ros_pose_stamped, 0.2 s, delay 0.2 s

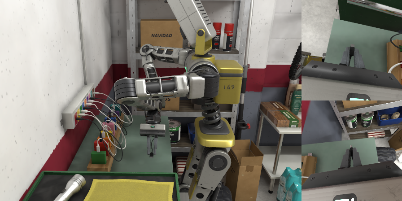R 275 -290 75, 12 -69 -71, -98 -17 0, 9. L 257 186 74, 1 64 -77, 100 -1 0, 15. Base. Camera 197 1208 703, 6 -93 -35, -100 -6 0
right_pose: {position: {x: 0.2747, y: -0.2905, z: 0.0752}, orientation: {x: 0.709, y: -0.595, z: 0.291, w: 0.242}}
right_gripper: {position: 0.0087}
left_pose: {position: {x: 0.2566, y: 0.1859, z: 0.0743}, orientation: {x: -0.668, y: -0.662, z: -0.243, w: 0.238}}
left_gripper: {position: 0.0148}
base: {forward: 0.0000, left: 0.0000, turn_left: 0.000}

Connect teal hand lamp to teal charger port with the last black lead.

right_pose: {position: {x: 0.3153, y: -0.2920, z: 0.1467}, orientation: {x: 0.735, y: -0.633, z: 0.188, w: 0.151}}
right_gripper: {position: 0.0003}
left_pose: {position: {x: 0.2969, y: 0.1359, z: 0.1484}, orientation: {x: -0.719, y: -0.604, z: -0.262, w: 0.220}}
left_gripper: {position: 0.0000}
